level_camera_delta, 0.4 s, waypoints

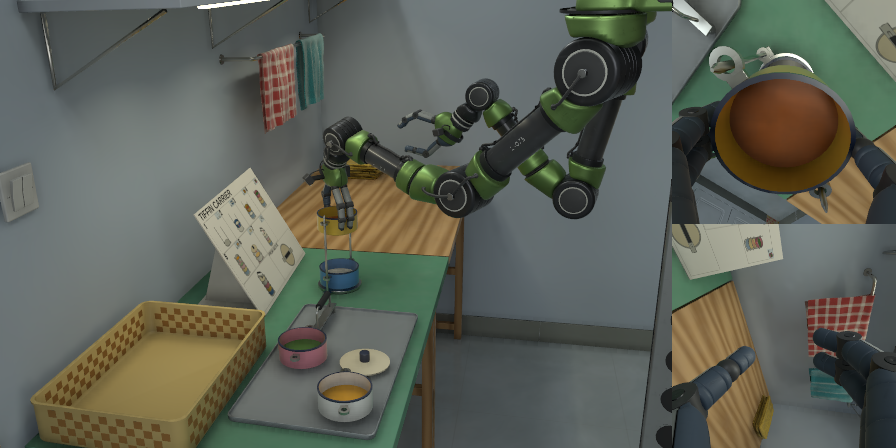R 177 426 1896, -88 23 41, -21 -97 10, 49, tips 0 -34 145, 12 33 146, -12 33 146. L -21 594 1733, 2 100 -2, -40 2 92, 95, tips 0 56 146, 12 -56 147, -12 -56 147. Base. Camera 787, -1 33 94, 100 4 0

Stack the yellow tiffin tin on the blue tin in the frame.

R500500500500500500501t500500500i500501500m500501500 L499585501500500500485t500477500i500519500m500521500 B500500500
